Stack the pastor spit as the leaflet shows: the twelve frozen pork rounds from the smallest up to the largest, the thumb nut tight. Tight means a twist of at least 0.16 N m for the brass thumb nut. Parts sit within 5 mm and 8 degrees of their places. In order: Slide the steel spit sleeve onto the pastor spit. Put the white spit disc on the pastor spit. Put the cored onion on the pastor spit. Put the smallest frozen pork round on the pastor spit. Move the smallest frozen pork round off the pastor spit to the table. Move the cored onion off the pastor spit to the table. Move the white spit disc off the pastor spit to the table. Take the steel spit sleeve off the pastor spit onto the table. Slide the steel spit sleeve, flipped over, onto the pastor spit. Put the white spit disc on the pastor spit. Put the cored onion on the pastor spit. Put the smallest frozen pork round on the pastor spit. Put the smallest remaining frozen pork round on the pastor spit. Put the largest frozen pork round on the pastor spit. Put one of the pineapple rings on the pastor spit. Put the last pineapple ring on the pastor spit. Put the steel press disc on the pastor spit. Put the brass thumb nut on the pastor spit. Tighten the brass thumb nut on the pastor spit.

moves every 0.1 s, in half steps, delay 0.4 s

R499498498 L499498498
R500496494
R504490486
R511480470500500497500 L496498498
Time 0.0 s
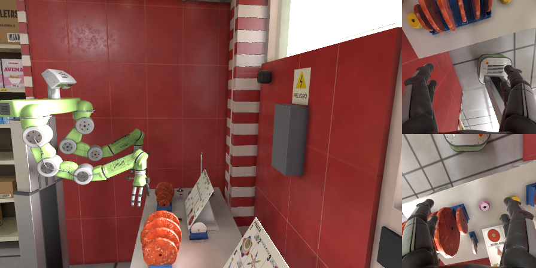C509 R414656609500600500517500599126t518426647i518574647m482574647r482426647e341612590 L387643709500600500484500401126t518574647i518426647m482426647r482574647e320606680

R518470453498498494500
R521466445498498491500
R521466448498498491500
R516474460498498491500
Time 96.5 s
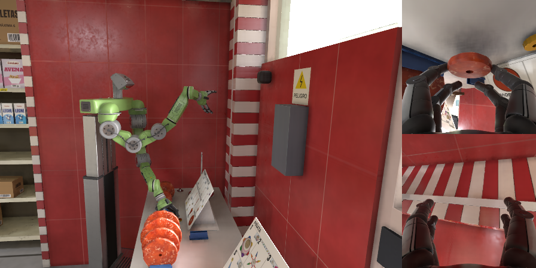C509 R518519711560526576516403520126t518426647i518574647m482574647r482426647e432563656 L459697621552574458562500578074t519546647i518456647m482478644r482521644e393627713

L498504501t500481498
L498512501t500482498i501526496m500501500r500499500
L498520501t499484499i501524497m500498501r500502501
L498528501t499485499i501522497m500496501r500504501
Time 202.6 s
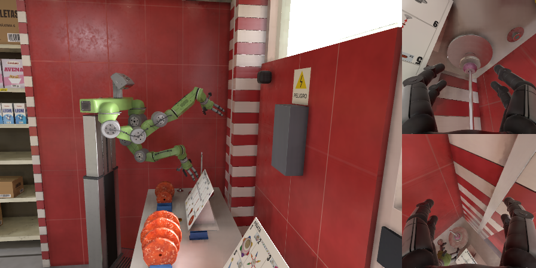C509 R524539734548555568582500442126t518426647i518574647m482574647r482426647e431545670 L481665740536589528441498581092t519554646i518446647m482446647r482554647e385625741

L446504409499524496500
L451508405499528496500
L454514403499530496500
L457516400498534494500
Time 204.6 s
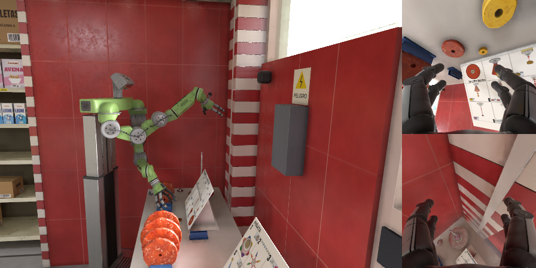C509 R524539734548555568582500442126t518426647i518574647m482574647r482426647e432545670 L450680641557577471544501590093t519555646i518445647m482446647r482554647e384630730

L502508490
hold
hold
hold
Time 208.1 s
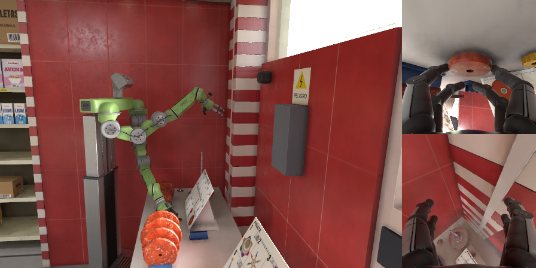C509 R524539733548555568582500442126t518426647i518574647m482574647r482426647e431545670 L459704624552574458563500578073t519546646i518457646m482485642r482515642e393631715

Lt500488500i500519498m500502500r500498500
L500498500t500483498i500526496m500510497r500490497
L503488503498498501500t500482498i500527495m500512496r500488496
L508476509497496503500i500526496m500508498r500493498
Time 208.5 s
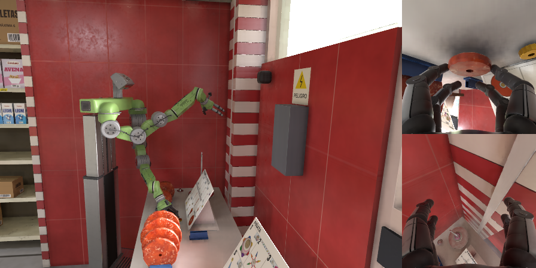C509 R524539733548555568582500442126t518426647i518574647m482574647r482426647e431545670 L459700624552574458563500578074t519546646i518456647m482476645r482523645e392630715

L525460523492492507500t500485499i500523497m500500501r500500501
L543448537485486510500t500488499i500518498m500493502r500507502
L548446543481484511500t500491500i500515499m500490503r500510503
L544454542482484510500t500493500i500512499m500490502r500510502
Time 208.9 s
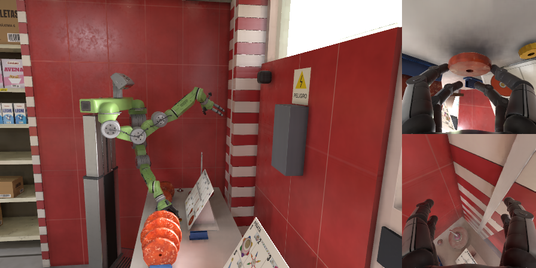C509 R524539733548555568582500442126t518426647i518574647m482574647r482426647e431545670 L459700624552574458562500578074t519546646i518456647m482481644r482519644e392630716

L529466531488490508500t500492500
L516478518493494504500t500488499i500518498m500502499r500498499
L507490508t500483498i500525496m500510497r500490497
Lt500482499i500527496m500512497r500488497
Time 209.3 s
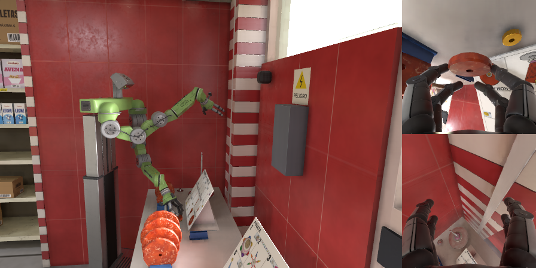C509 R524539733548555568582500442126t518426647i518574647m482574647r482426647e431545670 L467690631551573455555512583074t519546646i518456647m482479644r482520644e392630722

hold
Lt500484499i500524497m500501500r500499500
L497498500t500488499i500518498m500493502r500507502
Lt500491500i500514499m500489503r500510503 B496494506
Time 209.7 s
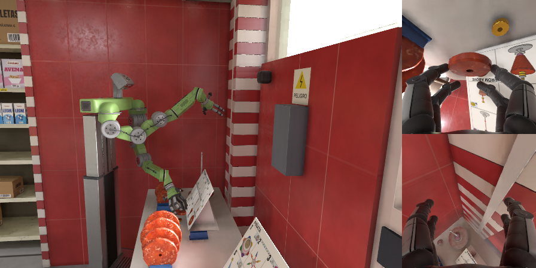C509 R524539734548555568582500442126t518426647i518574647m482574647r482426647e431545670 L472685635551572453550520585074t519546646i518456647m482478644r482522644e392630725

Lt499492499i500512499m500490502r500510502 B490483516
Lt499491500i500514499m500496501r500504501 B483470527
Lt500487499i500520498m500504499r500497499 B477460535
Lt500482498i500526496m500511497r500490497 B473452542
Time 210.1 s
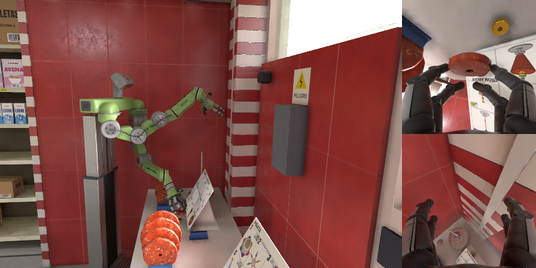C509 R524539733548555568582500442126t518426647i518574647m482574647r482426647e431545670 L472685635551572453550520585074t519546647i518456647m482483643r482517643e392630725

Lt500481498i500527496r500489497 B470447547
Lt500482498i500525496m500506498r500494498 B470445549
Lt500485499i500522497m500499501r500501501 B471448547
Lt500488499i500518498m500493502r500507502 B474453543
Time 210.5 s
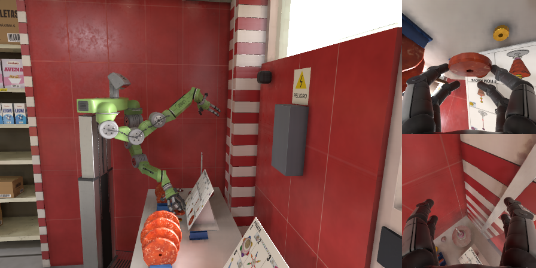C509 R514539737543555571586500448126t518426647i518574647m482574647r482426647e425546665 L468685635554572457543520588074t518547647i518456647m482476645r482524645e382630718

Lt500491500i500514499m500490503r500510503 B478461536
Lt500492500i500512499m500491502r500509502 B484471527
Lt500491500i500513499m500495501r500505501 B490483516
R499500508500500500500 Lt500487499i500519498m500503499r500497499
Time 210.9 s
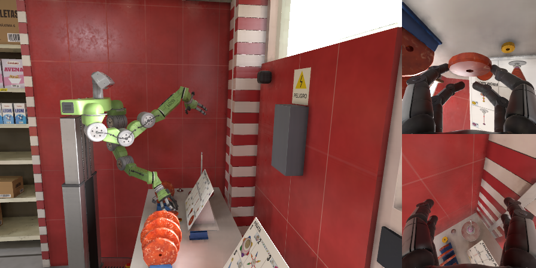C509 R491538737534555576591499459126t518426647i518574647m482574647r482426647e413545656 L459684631559572464532519593074t518546646i518456647m482485642r482515642e363630701

Lt500482499i500526496m500511497r500489497
Lt500481498i500527495m500511496r500489496
Lt500482498i500525496m500507498r500493498
Lt500485499i500522497m500498501r500501501
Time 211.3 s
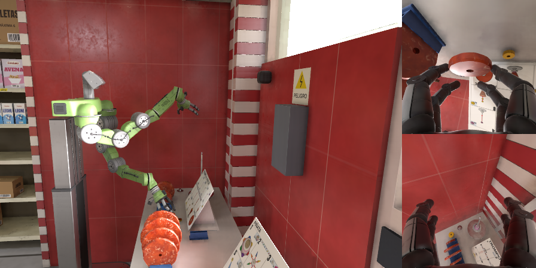C509 R476538736526554580595500469126t518426647i518574647m482574647r482426647e406545650 L454685628562572471523519595074t518547646i518456647m482475645r482525645e353630691

Lt500488499i500518498m500493502r500507502
Lt500490500i500515499m500491503r500509503
Lt500491500i500513499m500492502r500508502
Lt500490500i500515499m500497501r500504501
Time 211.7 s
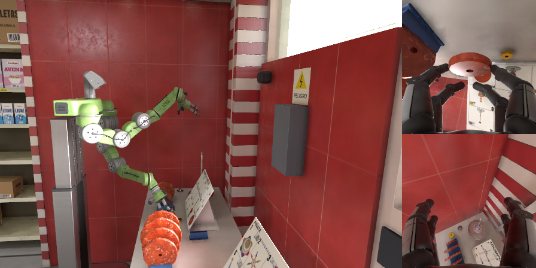C509 R477539739526555579595500469126t518426647i518574647m482574647r482426647e406545650 L455685629562572470523520595073t518546646i518456647m482485642r482515642e353630691

R500502503 Lt500486499i500521497m500504499r500496499
R499502498 L503496503t500482498i500526496m500510497r500490497
R504504489498502501500 L509490508500498500500
R512514477496506501500 L520478520502494499500t500484499i500524497m500504499r500496499
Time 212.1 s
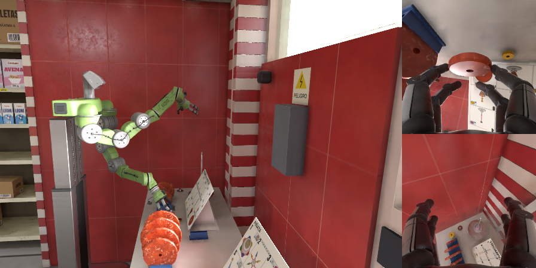C509 R476538737526555580595500469126t518426647i518574647m482574647r482426647e406545650 L454685628562572470523519595074t518547647i518456647m482477645r482523645e352630691

R526532459493512504500 L531460539503490500500t500487499i499520497m500497501r500503501
R537546447491516505500 L538444557503486500500t500489499i499516498m500492502r500508502
R543550439490518506500 L539436570504484499500t500491500i499514499m500491502r500509502
R545554435488520508500 L535432575504484499500i499513499m500493502r500507502
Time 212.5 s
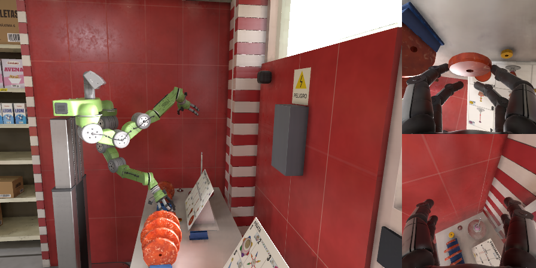C509 R477539737526555579595500468126t518426647i518574647m482574647r482426647e406545649 L456684630562572471522520596074t518546646i518456647m482483643r482516643e353630691

R541554434488522508500 L534430576504486499500t500489499i499517498m500499500r500501500
R538554428487522506500 L532430578504486499500t500484499i499523497m500507498r500493498
R535552428487522506500 L532432578504486499500t500482499i499527496m500511497r500489497
R536552425488522508500 L534432579504486499500i499527496
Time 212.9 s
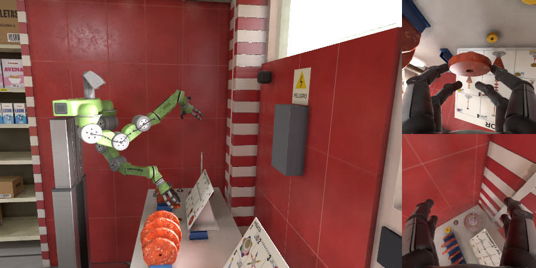C509 R485548727533561572591501458126t518426647i518574647m482574647r482426647e408549646 L463674641565573478513518597074t518546646i518456647m482478645r482522644e355627692

R533550425488522508500 L535434581504486499500t500484499i499524497m500502500r500498500
R528546428490520506500 L535436581504488499500t500487499i499520497m500495501r500505501
R520538438491516505500 L532438580503488500500t500490499i499516498m500491502r500509502
R514528451493514504500 L531438582503488500500t500491500i499513499m500490502r500510502
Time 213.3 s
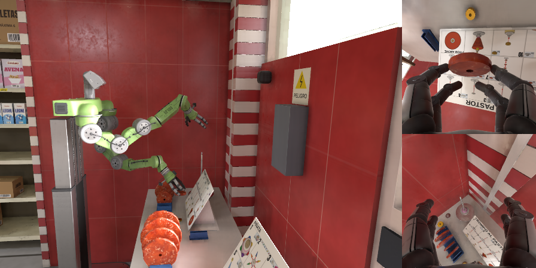C509 R493559714539568562584501446126t518426647i518574647m482574647r482426647e409554641 L470661656567573485505516599074t518546646i518456647m482479644r482520644e357624695

R505516469494510502500 L532436583504488499500i499514499m500494502r500506502
R501508483 L532440586506488500500t500487499i499520497m500502499r500498499
R499502493 L532440586504488499500t500482498i499526496m500510497r500490497
Re507504502 L533442585503490500500t500481498i499527496m500511497r500489497
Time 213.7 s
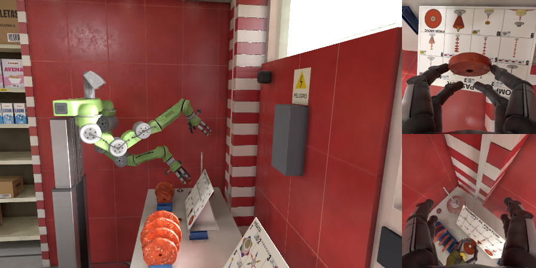C509 R501571697544575550574501433126t518426647i518574647m482574647r482426647e410558636 L478646676568573494495513599074t518546647i518456647m482480644r482519644e363620697

L533442585503490500500t500482498i499526496m500507498r500493498
L533444588504490499500t500485499i499523497m500499501r500500501
L530448587506490500500t500487499i499519498m500494502r500506502
L529448589506488500500t500490500i499515499m500491503r500509503
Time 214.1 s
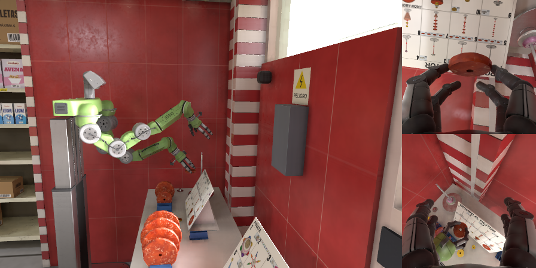C509 R502573692545576546571500430126t518426647i518574647m482574647r482426647e410559635 L486633695569573501487511599074t518546647i518457647m482479644r482521644e370615700

L530448590504488499500t500491500i499513499m500491502r500509502
L531452592504490499500i499514499m500495501
L528456592506490500500t500488499i499518498m500501499r500499499
L525460594506490500500t500483498i499525496m500509497r500491497
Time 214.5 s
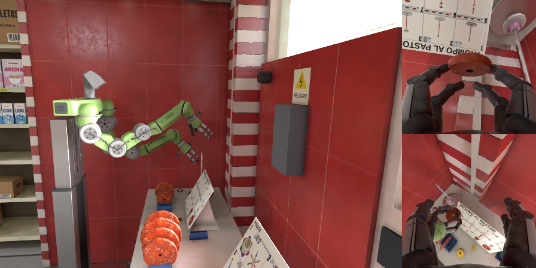C509 R502573692545576546571500430126t518426647i518574647m482574647r482426647e410560635 L493622714568573508480508598074t518546646i518456647m482483643r482517643e380607705

L524466595504490499500t500482498i499527495m500511497r500489497
L520478591504490499500i499526496m500507498r500493498
L511492580506490500500t500485499i499523497m500500501r500500501
L502500561506492500500t500488499i498518498m500494502r500506502
